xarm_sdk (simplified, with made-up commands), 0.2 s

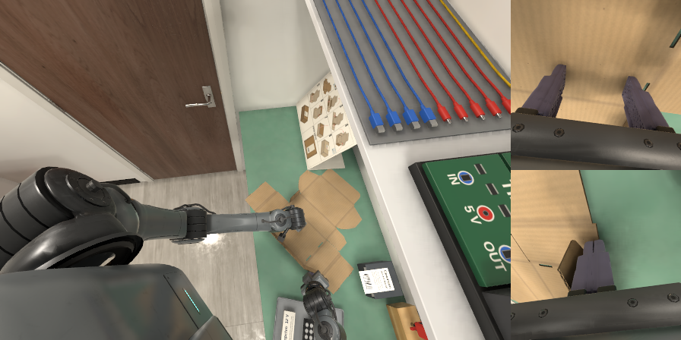R 330 -162 22, 37 10 -92, -93 -2 -37, 0. L 432 46 17, 21 0 -98, -1 100 0, 70. Base. Camera 199 43 970, 26 29 -92, 75 -67 0
right.set_servo_cartesian([330.4, -161.9, 22.2, -158.1, 4.8, -86.7])
right.set_gripper_position(0)
left.set_servo_cartesian([432.0, 46.0, 17.3, -179.9, 12.0, -179.1])
left.set_gripper_position(636)
base.move(0.0, 0.0, 0.0)

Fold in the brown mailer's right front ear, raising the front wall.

right.set_servo_cartesian([358.8, -152.3, 22.4, -161.3, 7.3, -86.5])
right.set_gripper_position(45)
left.set_servo_cartesian([428.3, 47.9, 7.5, -179.9, 12.0, -179.2])
left.set_gripper_position(635)
base.move(0.1, 0.0, 0.0)
